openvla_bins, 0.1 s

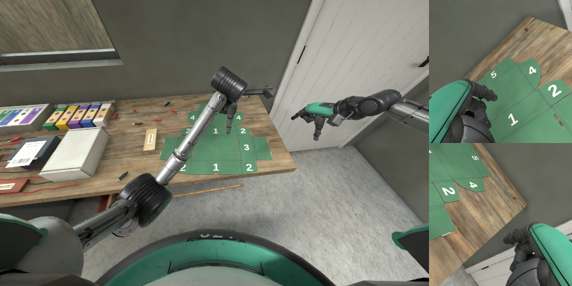R 354 -63 564, 6 55 84, -45 -73 51, 72, tips 15 -12 123, 16 105 124, 6 44 75, -10 40 66, -21 39 60. L 49 -90 532, 0 61 79, -2 79 -61, 72, tips 15 12 123, 15 -105 124, 6 -43 74, -10 -40 66, -22 -39 60. Base. Head 1 50. Camera 532, 0 -61 -79

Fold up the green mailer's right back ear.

113 122 133 127 118 118 190 128 128 128 128 128 128 128 128 128 128 128 128 128 128 128 128 128 128 128 128 128 191 128 128 128 128 128 128 128 128 128 128 128 128 128 128 128 128 128 128 128 128
